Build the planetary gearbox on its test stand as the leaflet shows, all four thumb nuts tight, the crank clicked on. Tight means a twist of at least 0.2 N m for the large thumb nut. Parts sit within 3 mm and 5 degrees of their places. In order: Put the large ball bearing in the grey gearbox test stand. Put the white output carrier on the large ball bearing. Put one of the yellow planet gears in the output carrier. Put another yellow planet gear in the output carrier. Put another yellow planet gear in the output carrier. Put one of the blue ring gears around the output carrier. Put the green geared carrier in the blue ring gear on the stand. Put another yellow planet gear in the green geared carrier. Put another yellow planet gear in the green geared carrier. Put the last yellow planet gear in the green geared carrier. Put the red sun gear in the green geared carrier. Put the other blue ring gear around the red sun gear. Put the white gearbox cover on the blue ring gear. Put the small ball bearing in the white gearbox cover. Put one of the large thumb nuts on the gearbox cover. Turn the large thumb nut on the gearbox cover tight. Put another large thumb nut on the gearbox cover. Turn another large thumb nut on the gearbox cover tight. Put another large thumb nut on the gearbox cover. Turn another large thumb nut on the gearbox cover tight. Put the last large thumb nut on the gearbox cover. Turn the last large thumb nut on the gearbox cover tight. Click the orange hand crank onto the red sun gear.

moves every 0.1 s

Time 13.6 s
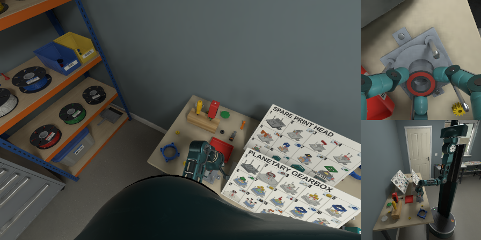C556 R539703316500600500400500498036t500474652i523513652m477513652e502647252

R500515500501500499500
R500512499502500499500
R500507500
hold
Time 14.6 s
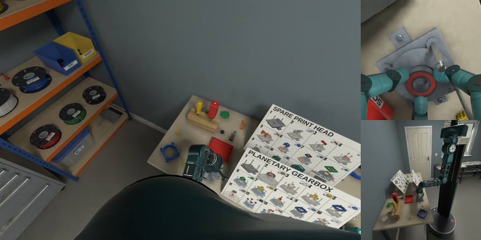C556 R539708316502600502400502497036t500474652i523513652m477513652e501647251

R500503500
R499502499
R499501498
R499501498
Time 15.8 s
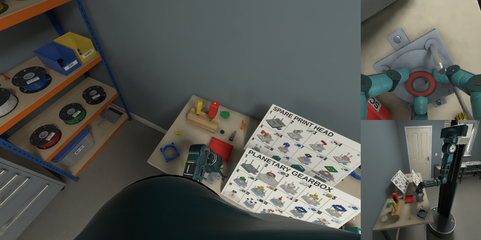C556 R539708316500600500400500497036t500474652i522513652m477513652e502647252

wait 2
R500501500t500504498i494497498m506496498
Rt500499500i499500500m500500501
Ri501500500m499501500
Rt500499500i501501500m498501500
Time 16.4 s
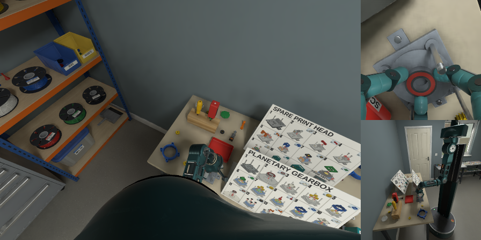C556 R539708316500600500400500497038t500473652i524514652m476514653e502647252

Rt500498500i502501500m498501500
Rt500497500i503502500m497502500
Rt500494500i506504500m494503500
Ri507504500m494504500
Rt500497500i507504500m494504500
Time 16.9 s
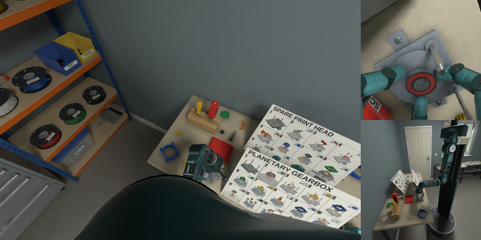C556 R539709316500600500400500497046t500468652i526515652m473515652e502647252

Rm495503501
R500496501i504502501
R500489501t500502500i498499500m502499500
R500480501t500506499i492495498m508495498
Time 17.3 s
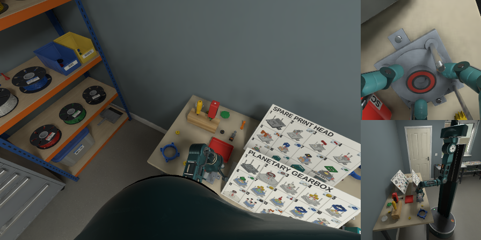C556 R539707316500600500400500497055t500466652i532519652m468518652e502647252

R500472500t500509497i487492496m513493496
R500466500t500498500i500500501m500500501
R500463500
R500470500
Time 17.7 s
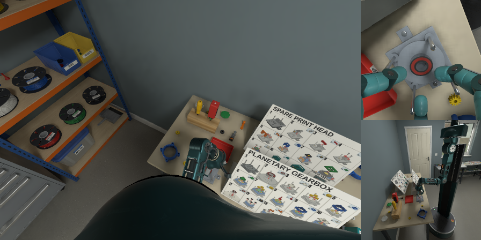C556 R539693316501600500400501497045t500469651i527515652m474515652e502647253

R500485500
hold
hold
hold
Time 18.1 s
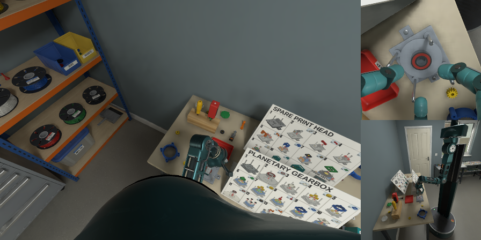C556 R539689316500600500400500497050t500467652i529517653m471517653e502647253

R500509500t500504501i495497500m505497500
R499519500t500510501i490494500m510494500
R499525500t500511501i489494500m511494500
R500526500t500512500i490494500m510494500
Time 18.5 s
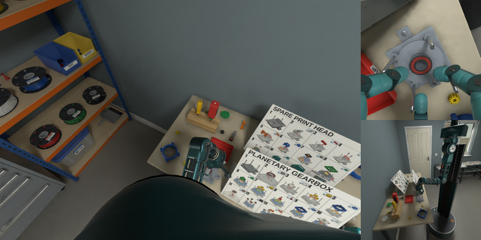C556 R538696316500600500400500497033t500475653i522512653m479512653e502647253

R500524500t500505498i494497498m506497498
R500520500t500503499i498499499m502499499
R500514500t500502499i497499499m503498499
R500509500t500506499i494497498m506497498
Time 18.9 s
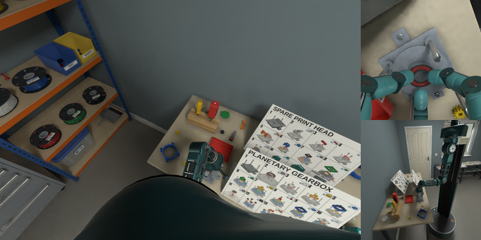C556 R538704316500600500400500497020t500481652i516509652m484509652e502647252

R500506500t500500501i501501500m499500500
R500505500t500502500i497498499m503498499
R500506500t500498501i502501502m498501502
R500507500m499501501
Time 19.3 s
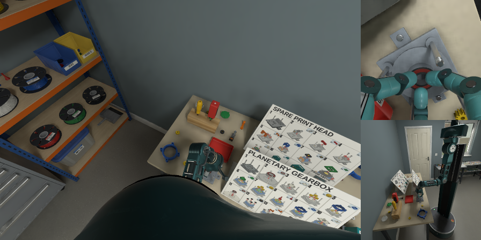C556 R539706316501600500400501497014t500485651i514508651m487508651e502647252

R499507499500500501500t500496502
Rt500495503
Rt500494504
Ri502501501
Rt500493504
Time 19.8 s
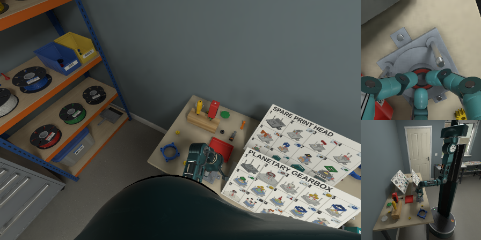C556 R539706317501600501400501497015t500486651i514508652m485508652e502647253

Rt500492504
R499506499t500491504i502501501
R499500499t500490504
R499492499t500490504i502501501
R500481499t500491503
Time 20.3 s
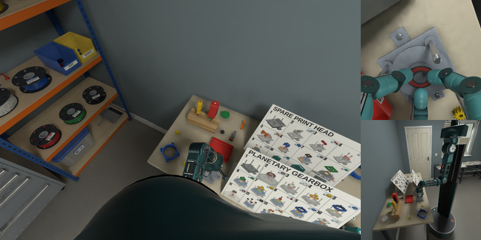C556 R538704316500600500400500497022t500478655i516509653m485508652e502647252

R501470500t500501500i499500500
R500464500t500505498
R500465500
R499478500t500504498
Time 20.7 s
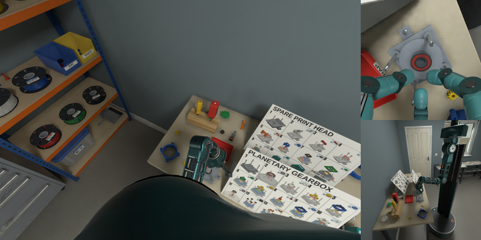C556 R538691316500600501400500497019t500481653i515509653m485509652e502647253

hold
R500500500
hold
R500500500500501500500
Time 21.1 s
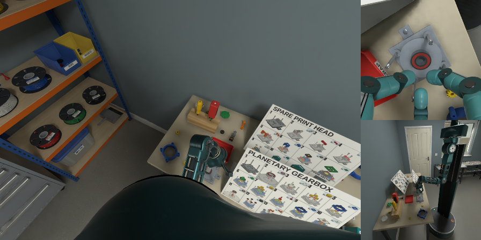C556 R538689316500600500400500497018t500483652i515509653m485509652e502647253

R500501500500503500500
R500501500500507500500
R500502501500511500500
R500502501500514500500
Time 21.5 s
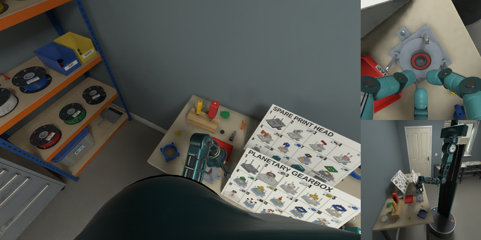C556 R538690316500600500400500509018t500483652i515509653m485509652e503646255

R500503500500516500500
R500503500500517500500
R501504500500518500500
R500504500500518500500
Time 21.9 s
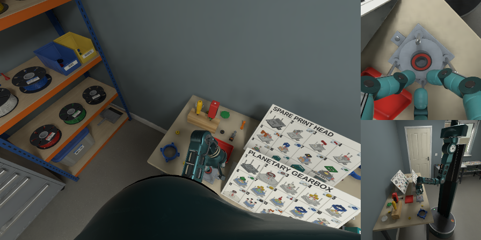C556 R538691316500600501406500534018t500483652i515509653m485509652e504646259

R500505500499516500500
R500507500499512500500
R500516500500507500500
R500524500
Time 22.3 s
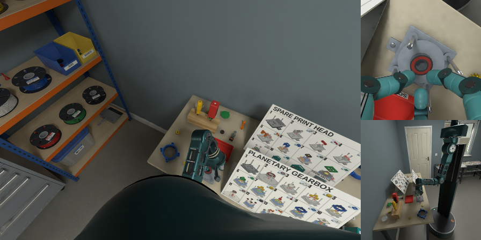C556 R538696316500600500412500548018t500483652i515509653m485509652e504645261

R500525499
R500522500
R500516500
R500510500
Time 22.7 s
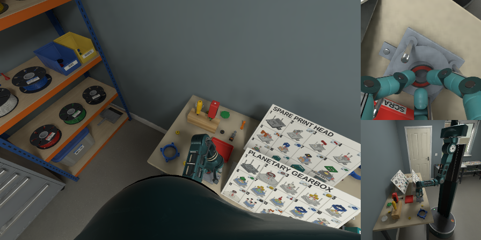C556 R538705316500600500412500548018t500483652i515509653m485509652e504645261

R500507500
R500507500
R500506500
R500506500
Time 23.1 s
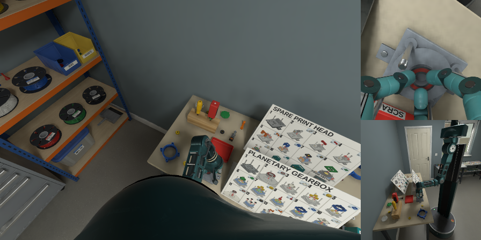C556 R538707316500600500412500548017t500483652i515508652m485508652e504645261

hold
R500504500
hold
hold
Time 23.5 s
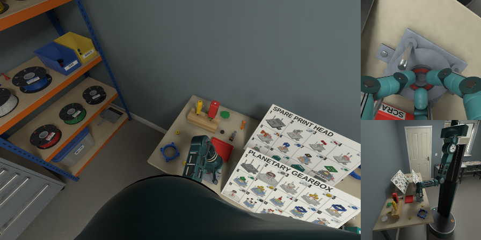C556 R539707316500600500412500548017t500483652i515508652m485508652e505645261

hold
R500503500t500499501m499500501
R500497500i501501501
R500489500
R500477501
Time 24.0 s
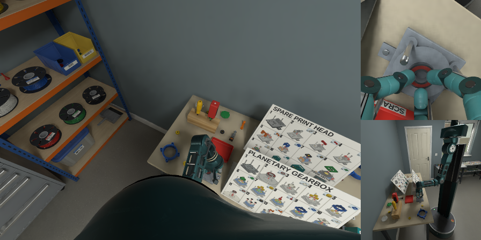C556 R538704316500600500412500548019t500482653i515509653m485509653e504645260

R500469500
R500465500t500501499i500500499
R500465499
R500478500
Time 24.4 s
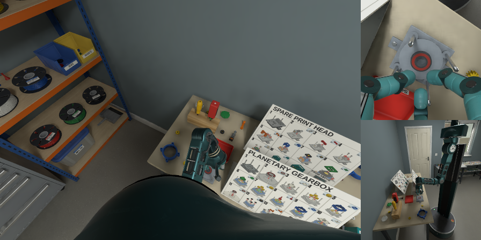C556 R538690316500600501412500548018t500483652i515509652m485509653e505645262

R500492501
hold
R500500500
R499499500t500497500i502501500m498501499
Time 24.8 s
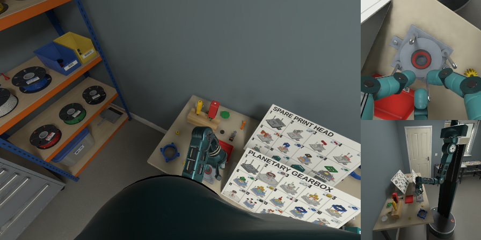C556 R538689316500600500412500548018t500483652i515509652m485509653e505645262

R497497502500497500500t500491500i507504500m493504499
R493494505501494500500t500486500i512507500m488507499
R488489508501490500500t500483500i515509500m485509500
R484486510501486500500t500484500i515509500m485509500
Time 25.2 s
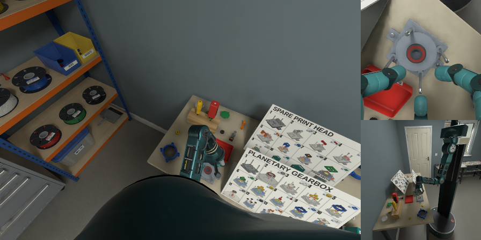C556 R535687318500600501408500540043t500469652i525515652m475515652e504645262

R481483512501483500500
R479482512502482500500m494503500
R478481513502481500500
R478480512502481499500
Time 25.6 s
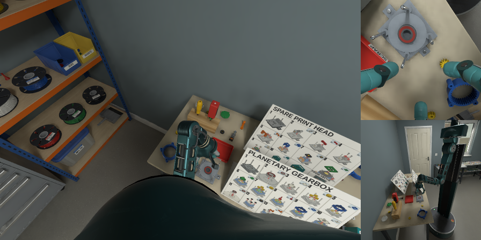C556 R527679323500600503401500515065t500459652i535520652m465520652e502645262

R478480512502482499500
R478480512502482500500
R478480512502482500500
R478480511502481500500
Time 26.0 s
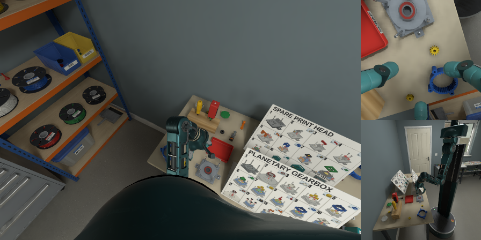C556 R516669328500600506401501485066t500459652i536521652m464521652e500645264

R478480511503481500500
R478480511503482499500
R478480511503482499500
R477480510503482499500
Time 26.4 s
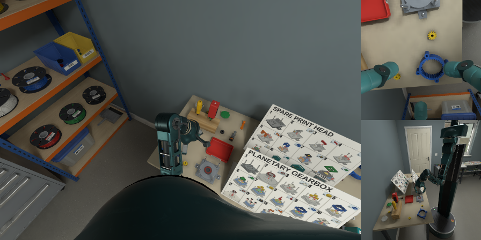C556 R507661333499599510409504459066t500459652i536521652m464521652e497644267

R477479510503482499500
R477479510504482499500
R477479509504481500500
R477479509504482499500
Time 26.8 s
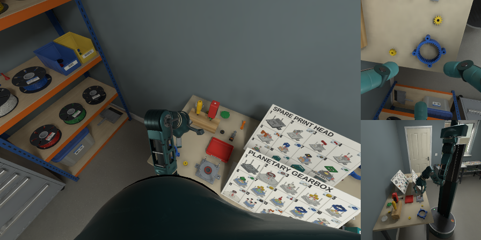C556 R497652337498599515423508437066t500459652i536521652m464521652e495643270

R477479509505482499500
R476479508505482499500
R476479508505482499500
R476479508506483499500
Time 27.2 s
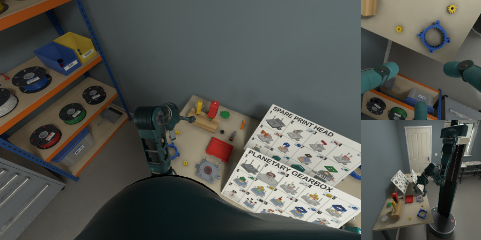C556 R487643341495598522442515420066t500459652i536521652m464521652e491641274

R477479507506483499500
R479480506506484499500
R482483506506486499500
R485486505505489500500
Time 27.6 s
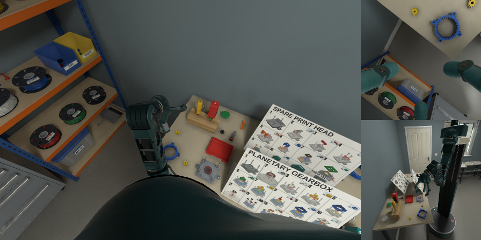C556 R479635344492595529461523411066t500459652i536521652m464521652e488640277

R490491503503493500500
R494494502502496500500
hold
R499499500
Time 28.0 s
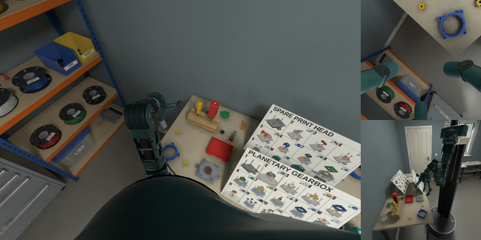C556 R476633344490595530466525410066t500459652i536521652m464521652e487639278

hold
hold
B500500498
B498500491
B495500480
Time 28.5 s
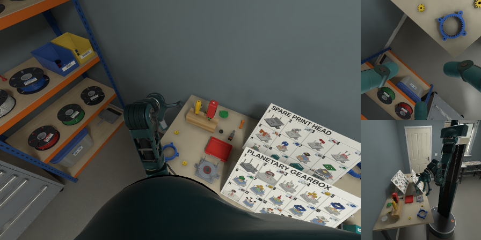C556 R476633344490595530466525410066t500459652i536521652m464521652e487639278

B492500471
R502499499 B490500463
B488500455
B485501447
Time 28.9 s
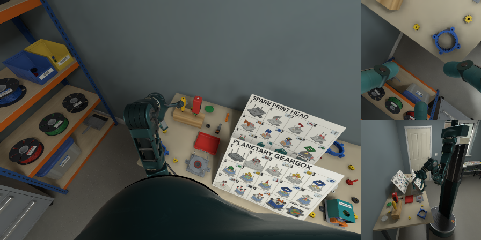C556 R476633344490595530466525410066t500459652i536521652m464521652e487639279

R501500500 B483501439
B482501434
B482501429
B481501424
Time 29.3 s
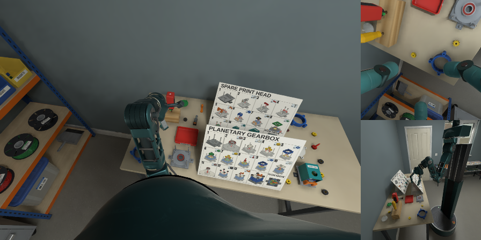C556 R477633344490595530466525410066t500459652i536521652m464521652e486639279

B480501421
B479502420
B479502420
B480501423
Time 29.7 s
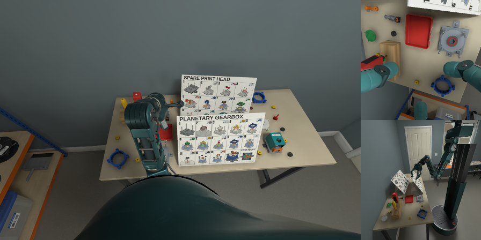C556 R476633344490595530466525410066t500459652i536521652m464521652e486639279

B481501426
B483501429
B484501433
B485501439
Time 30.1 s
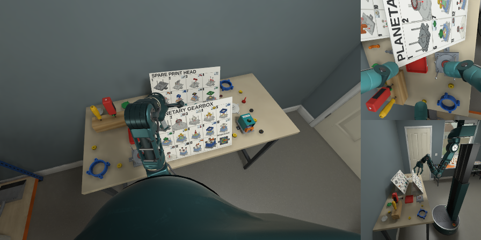C556 R477633344490595530466525410066t500459652i536521652m464521652e486639279

B487501447
B489501455
R499500500 B492501464
B494501473
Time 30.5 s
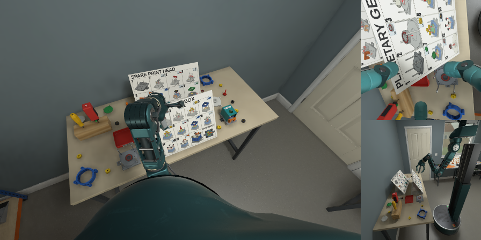C556 R476633344490595530466525410066t500459652i536521652m464521652e487639279

B497501483
R498501501
hold
R499500500
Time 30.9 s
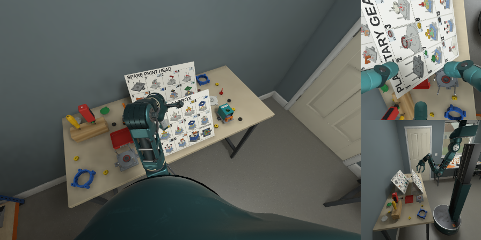C556 R476633344490595530466525410066t500459652i536521652m464521652e487639278

hold
hold
hold
hold
hold
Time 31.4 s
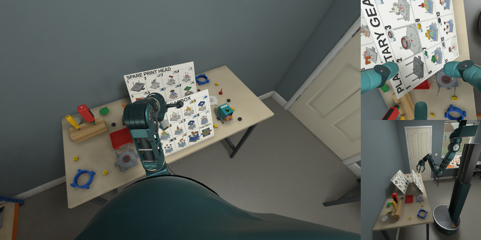C556 R476633344490595530466525410066t500459652i536521652m464521652e487639279

B500500500
B503500503
B511500509
B522500516
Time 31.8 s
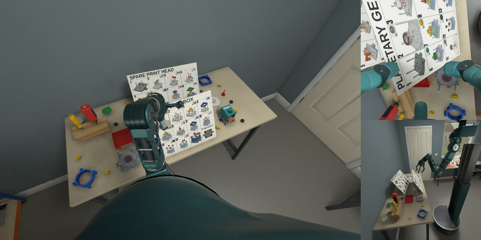C555 R476633345490595531466526410066t500459652i536521652m464521652e487639280

B533500521
B542500525
R498502505 B550501533
B557501540
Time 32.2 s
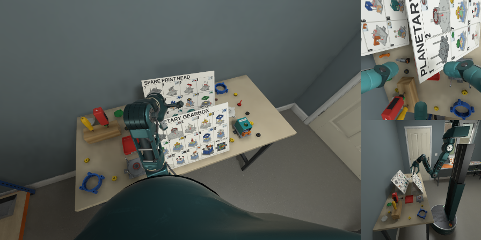C556 R476633344490595530466525410066t500459652i536521652m464521652e489639276

B563502545
R498500500 B567502550
B569502553
R498501501 B569502554
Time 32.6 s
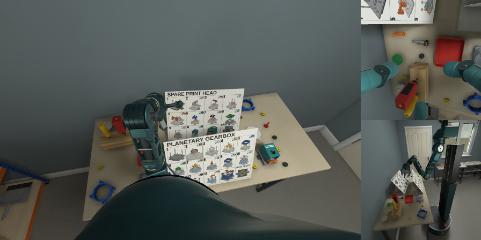C556 R476633344490595530466525410066t500459652i536521652m464521652e489639275

B569503555
B567503554
B563502550
B557502546
